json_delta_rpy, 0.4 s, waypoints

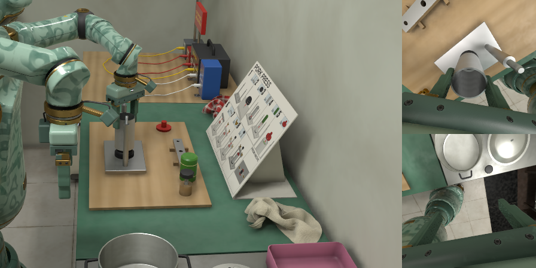R 279 -367 298, 0 0 -100, 0 -100 0, 110. L 424 200 139, 0 0 -100, -77 -64 0, 58. Base. Camera 329 -1328 875, 19 88 -45, 98 -17 8

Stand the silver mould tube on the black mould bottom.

{"right": {"position": {"x": -0.5, "y": -0.2, "z": 0.1}, "rotation": {"roll": 0.0, "pitch": -0.1, "yaw": 0.0}}, "left": {"position": {"x": -0.1, "y": -0.3, "z": -5.0}, "grip": 0.44}}
